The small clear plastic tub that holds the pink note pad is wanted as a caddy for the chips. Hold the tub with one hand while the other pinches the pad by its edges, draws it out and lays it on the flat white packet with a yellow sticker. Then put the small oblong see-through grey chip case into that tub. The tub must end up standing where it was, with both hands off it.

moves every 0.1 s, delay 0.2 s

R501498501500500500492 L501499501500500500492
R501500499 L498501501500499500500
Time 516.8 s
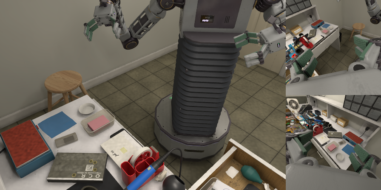C540 R457597458495544410402517514112e475651569 L591601435412547503498490599112e700636488

R501503497501502500500 L493503502500498500500
R501509491503504500500 L484510503501496499500
R502515486504505499500 L474517505502494498500
R502522480506507499500 L466523506502492497500
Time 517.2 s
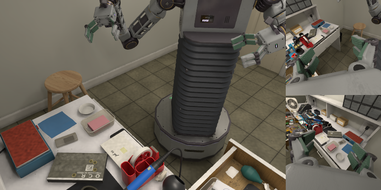C540 R457599456492546411403516517104e475650569 L588603436412548501495489599104e699636488

R501527476507509499500 L462526507502490498500
R501529473508510499500 L460527507501489499500
R501530473508510498500 L461528507500489499500e478515503
R501529473508510498500 L461528507499490500500
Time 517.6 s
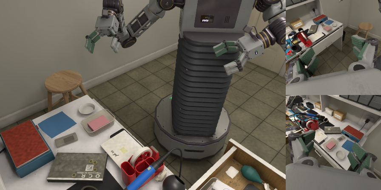C540 R457608447485553417405516528104e472648568 L574613437414551493483486598104e694639488

R501529473508510499500 L460529507498491501500
R502529473508510499500 L460528507496491502500
R501530473507510499500 L461528507495492503500
R501529473507510498500 L461528507494493505500
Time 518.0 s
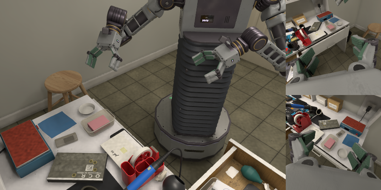C540 R458623434473564428411513545104e463641559 L555626439416550478469489594104e683647490

R501529473508509498500 L461529506494494507500
R500529474508509498500 L460528504493495508500
R499530475508510499500e493488466 L460527502492497510500
R497532477508510499500e490481469 L460526499491499511500
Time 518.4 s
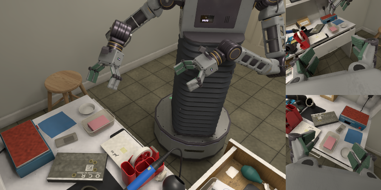C540 R458636422466572440419509558104e460637546 L537638441415540467462494592104e672655497

R493532479508510498500e493484470 L460526496491501512500
R491530482507509498500e498489472 L461523494492502513500
R491527486506508498500e501493476 L464522492493502512500
R492519491505506499500e502495482 L473515492495501510500
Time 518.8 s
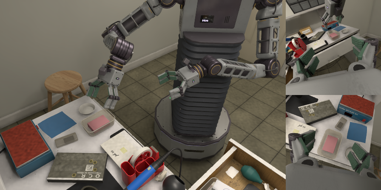C540 R456651412459579455428503570104e458631534 L520649439409522464463499593104e662659501

R495512495503504499500e501496488 L483509494497500507500
R498505498e500497493 L492504497
hold
R501498501500500500500
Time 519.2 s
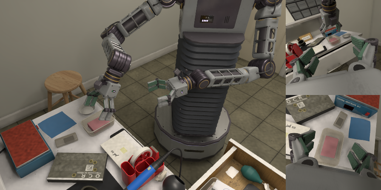C540 R453658409457582462433500574104e458629529 L511654436407511464464500593104e656658499

R501498501
hold
hold
hold
R501496502 L501497502
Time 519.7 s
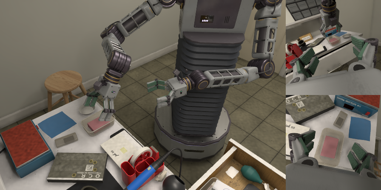C540 R453658409458582462433500574104e458628529 L511655436407511464464500593104e656658499

hold
hold
hold
R499501498
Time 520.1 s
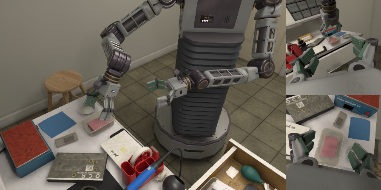C540 R453657410457582462433500574104e458628529 L511654436407511464464500593104e656658500

R497505496
R493511492
R490516489
R491519490e503500492
R494518494e499495495
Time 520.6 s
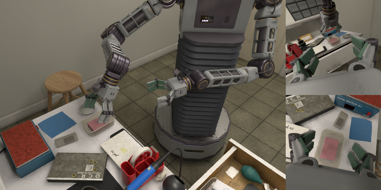C540 R450661407458582462433500574104e459630526 L511654436407511464464500593104e656658500

R496513497e499496497
R498509499
R500504500
hold
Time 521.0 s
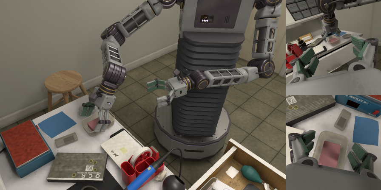C540 R448668404457582462433500574104e459628526 L511654436407511464464500593104e656658500

hold
R501497501500500500478
hold
hold
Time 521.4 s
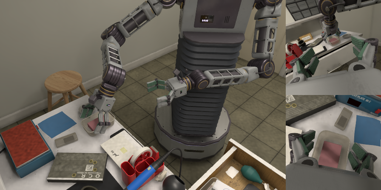C540 R448670404458582462433500574104e459628526 L511654436407511464464500593104e656658500

hold
hold
hold
R501492501500500500496
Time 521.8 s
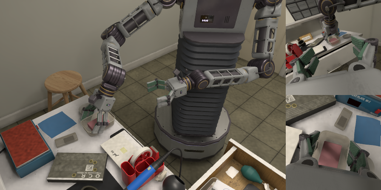C540 R448670404458582462433500574084e459628526 L511654436407511464464500593104e656658500

R501483501500501501500
R504469503500505501500
R510461507500510500500e498490489
R524467516500513500500e496488491
R537480524500515500500e493485495
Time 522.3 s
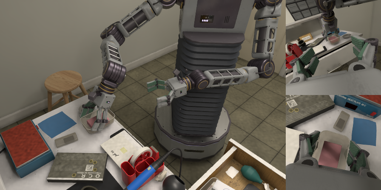C540 R449662404455582464437500577084e458626524 L511654436407511464464500593104e656658500

R545493530500514500500e493484496
R546498531501514500500e494483494
R546502529501512499500e496485492
R543503525501510499500e498487489
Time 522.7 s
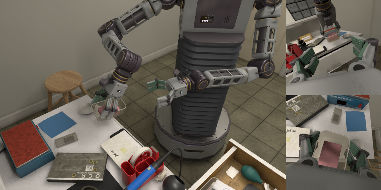C540 R463655414449581472453500588084e455619523 L511654436407511464464500593104e656658500

R533503519501506500500e499489490
R521501512e499491493
R511500506e500495496
hold
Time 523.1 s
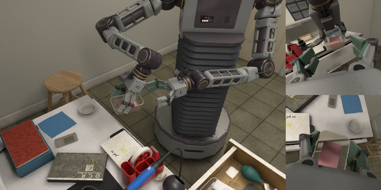C540 R478656423446581479464500593084e454614519 L511654436407511464464500593104e656658500

hold
hold
hold
hold
hold
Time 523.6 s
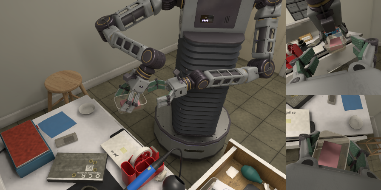C540 R480657424446582479464500593084e454613519 L511654436407511464464500593104e656658500

R502498501
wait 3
L497500500
L492503499
L483508498
L476511496
L474510495
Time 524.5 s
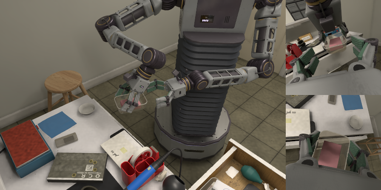C540 R480657424446582479464500593084e454613519 L509656435407511464464500593104e652657499

L476507495
L482503496
L488500497
hold
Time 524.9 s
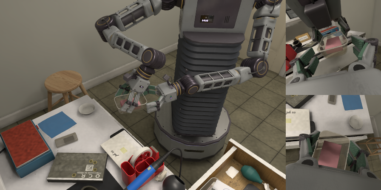C540 R480657424446582479464500593084e454613519 L499660433407511464464500593104e644655496

L499498500
hold
L501498501500500500478
hold
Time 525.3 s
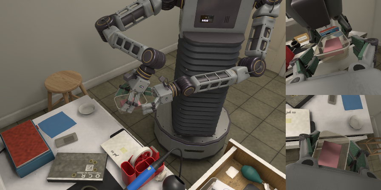C540 R480657424446582479464500593084e454613519 L495661432407511464464500593104e641653495

hold
hold
L501498502500500501496
hold
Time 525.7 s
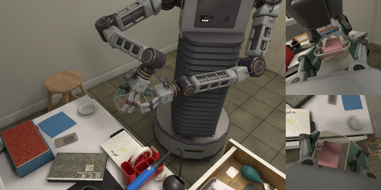C540 R480657424446582479464500593084e454613519 L495661432407511464464500593084e641653495

hold
R501498500
hold
hold
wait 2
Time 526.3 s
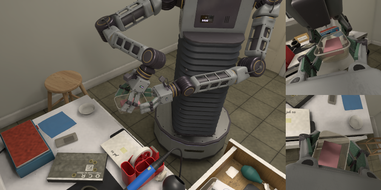C540 R480657424446582479464499593084e454613519 L495661432407510464464500593084e641653496

R501498501499501500520
L501497502
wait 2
L501498501
hold
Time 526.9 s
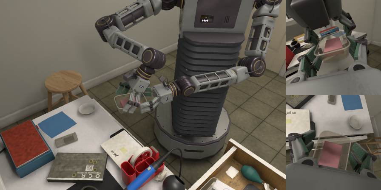C540 R480657424446582479464500593104e454613519 L495660432407510464464500593084e641653495

R501495501
R501488501
R502477501500498500500
R503466501500496500500
R503466501501490499500
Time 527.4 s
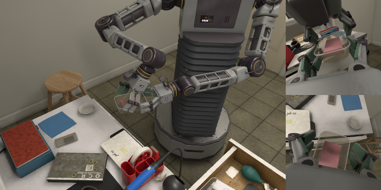C540 R480654424446582479464500593104e454612519 L495661432407510464464500593084e641653495

R503477501502480499500
R503487501502473499484
R504490501502471499500
R505490501502471499500
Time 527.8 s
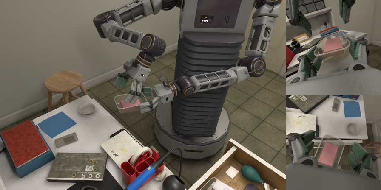C540 R481643424452583470445499584104e449606524 L495660432407510464464500593084e641653495

R505491501502471498500
R505492502502472498500
R506494502503472498500
R506496502502471499500
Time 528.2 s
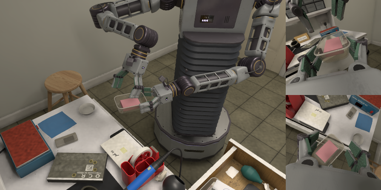C540 R483640424469584456416498554088e445597535 L495660432407510464464500593084e641653495

R506497502502471499500
R506499503502471498500
R507500503502471498500
R506502503502472498500
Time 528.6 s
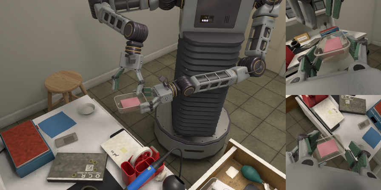C540 R485639425490586450401497515088e442590543 L495660432407510464464500593084e641653495

R506503503502473499500
R506503502502477499500
R505502502501484499500
R503500501500491499500
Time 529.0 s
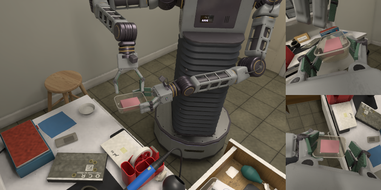C540 R487640426511588454403499475088e442587546 L495661432407510464464500593084e641653495

hold
hold
hold
R501504501501499501500
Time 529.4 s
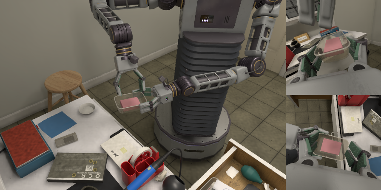C540 R488641426517588456407500464088e442587546 L495660432407510464464500593084e641653495

R501510502
R500516502500498500500
R499519501
R500518501500499500500
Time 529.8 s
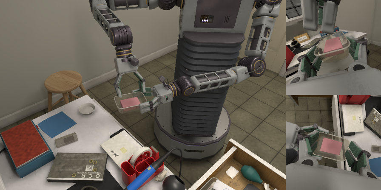C540 R488645426518588457407500462088e442588545 L495661432407510464464500593084e641653495

R501515501
R501512501
R501511501
R501510501
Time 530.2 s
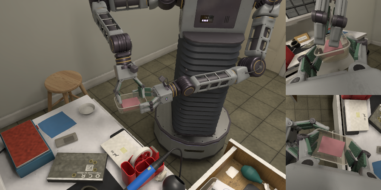C540 R488653426518588457408500461088e442590545 L495660432407510464464500593084e641653495

R501508501
R501504501
hold
hold
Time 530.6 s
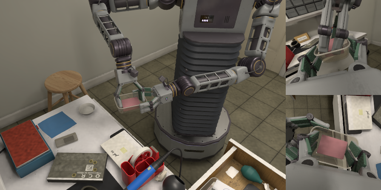C540 R488657426518588457408500461088e442591544 L495660432407510464464500593084e641653495

R501497501499500500488
hold
hold
hold
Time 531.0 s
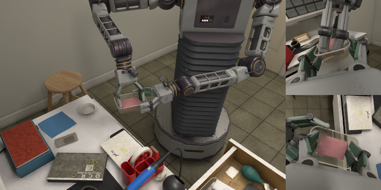C540 R488657426518588456408500462080e442590545 L495660432407510464464500593084e641653495

hold
R501498501500500500496
hold
hold
R501492501
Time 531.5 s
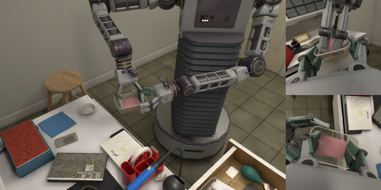C540 R488657426518588456408500461079e442590545 L495661432407510464464500593084e641653495

R501484501
R501475501
R501469500
R500461497
R500457491
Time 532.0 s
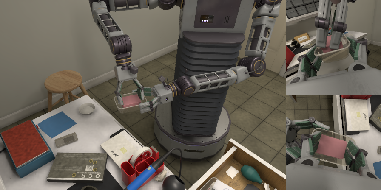C540 R488650426518588456408500462079e442588546 L495660432407510464464500593084e641653495

R498470476
R497490460e508530459
R495506451500500501500e513534451
R495512449
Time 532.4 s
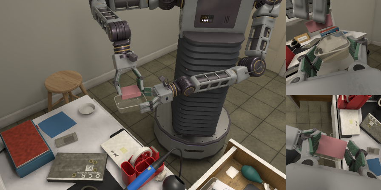C540 R487637419519588457408501461079e444594537 L496660432407510464464500593084e641653495

R495515450
R495515450499500501500
R495519451
R495523453
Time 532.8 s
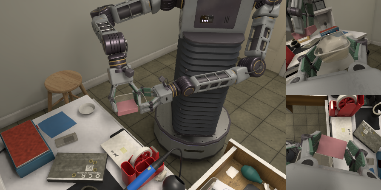C540 R485642398519588457408501461079e452606517 L495661432407510464464500593084e641654496

R496530463
R497534474
R498531486
R499522495
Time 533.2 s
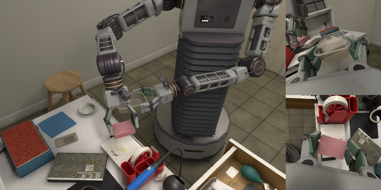C540 R483653380519589458408501461079e462612504 L495661432407510464464500593084e641654496

R500510500
hold
R501498501
hold
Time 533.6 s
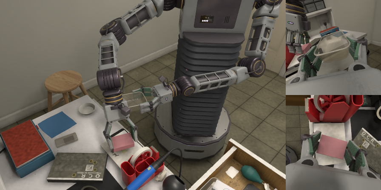C540 R483662377518588457408500461079e463614503 L495660432407510464464500593084e641654496

R501499501
R501504501
R501509501
R501511501
R501509501
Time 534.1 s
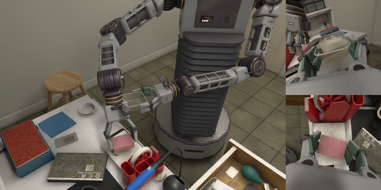C540 R483663377518588457408500461079e464614503 L495660432407510464464500593084e641654496

hold
R501500501500500500514
hold
hold
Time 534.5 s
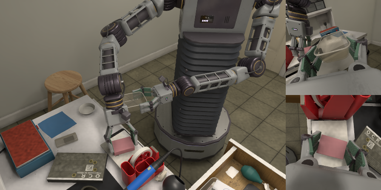C540 R483667377518588457408500461079e464615503 L495660432407510464464500593084e641654496

hold
hold
hold
R501491502
R501484502499501500500
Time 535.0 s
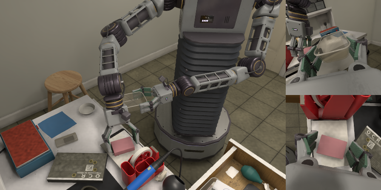C540 R483667377518588457408500461093e464615503 L495660432407510464464500593084e641654496

R501473502499508500500
R501467503499516501500
R501464508498523501500e494495506
R501468514498526501500
